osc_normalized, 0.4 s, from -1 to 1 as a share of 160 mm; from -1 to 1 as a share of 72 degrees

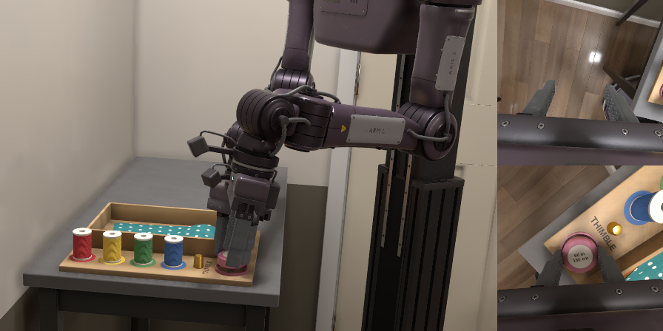R 385 87 44, 13 7 -99, 46 -89 0, 48. L 480 280 137, 20 0 -98, -38 -92 -8, 70. Base. Camera 906 1138 522, -44 -86 -26, -89 45 6

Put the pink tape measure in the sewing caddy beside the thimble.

[0.001, -0.006, -0.069, 0.000, 0.000, 0.000, 0.27, 0.000, 0.000, 0.000, 0.000, 0.000, 0.000, -0.28, 0.000, 0.000, 0.000]
